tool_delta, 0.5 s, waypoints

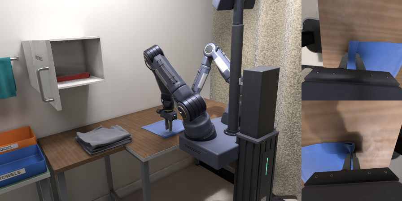R 251 646 1518, -6 100 7, 61 10 -79, 5. L 83 606 1392, -2 100 3, -61 -3 79, 23. Base. Camera 665, -2 28 96, 100 6 0

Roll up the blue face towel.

R501500502500500500501 L500495525496500502501 B500500500
